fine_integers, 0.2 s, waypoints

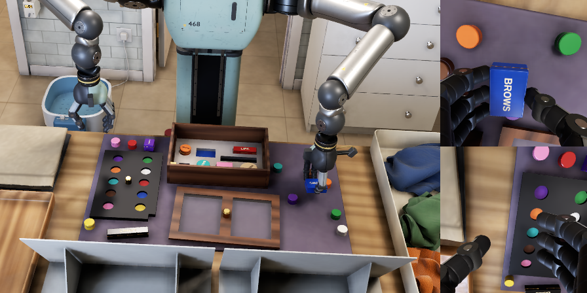R 413 -331 177, 1 1 -100, -17 98 1, 50, tips 0 -35 145, 23 33 146, 0 33 146, -23 33 146. L 528 311 78, -1 0 -100, 100 6 -1, 33, tips 0 19 146, 23 -32 147, 0 -32 147, -23 -31 147. Base. Camera 1822 -46 1314, -76 4 -65, 1 100 6
41337,-33128,17732,-2739,31239,108,4961,0,-3467,14494,2303,3263,14648,0,3263,14648,-2303,3264,14648,52770,31125,7791,-21474,-22831,55,3308,0,1925,14558,2303,-3158,14708,0,-3153,14657,-2303,-3149,14664,0,0,0

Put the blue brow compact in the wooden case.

41361,-33177,17706,-2738,31235,122,4983,0,-3475,14502,2303,3292,14649,0,3292,14649,-2303,3292,14649,50435,26857,10410,-21609,-22704,81,1849,0,708,14129,2303,-2473,14591,0,-2483,14504,-2303,-2475,14551,9,-9,-4
